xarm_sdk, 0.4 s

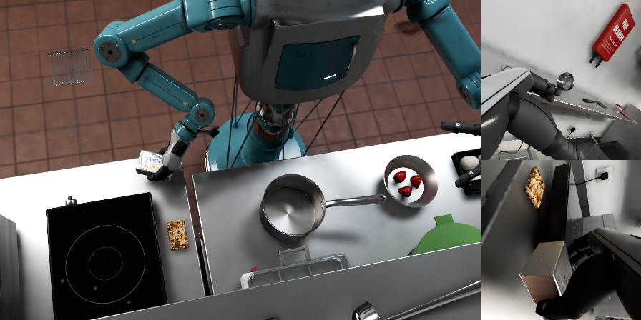R 233 -447 70, -13 -57 -81, 91 -40 14, 57, tips 16 10 124, 21 81 125, 4 83 125. L 507 103 617, -12 -98 -16, -98 14 -14, 96, tips 15 12 123, 21 -106 124, 4 -106 125. Camera 761 -445 1461, -34 16 -93, 20 97 9
right.set_servo_cartesian([233.1, -446.9, 69.9, 170.4, 34.8, 60.5])
right.set_gripper_position(506)
right.move_thumb(15.7, 9.7, 124.4)
right.move_index(21.0, 80.9, 125.3)
right.move_middle(4.2, 82.8, 125.0)
left.set_servo_cartesian([507.0, 102.6, 616.9, -138.5, -77.6, -138.9])
left.set_gripper_position(850)
left.move_thumb(15.1, 11.9, 123.1)
left.move_index(21.2, -105.6, 124.3)
left.move_middle(4.1, -106.1, 125.3)

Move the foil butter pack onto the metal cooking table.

right.set_servo_cartesian([232.4, -445.9, 27.7, 170.4, 34.8, 60.5])
right.set_gripper_position(377)
right.move_thumb(16.4, 34.0, 120.8)
right.move_index(20.4, 63.7, 122.5)
right.move_middle(4.3, 76.0, 123.9)
left.set_servo_cartesian([507.0, 102.6, 616.8, -138.4, -77.6, -139.0])
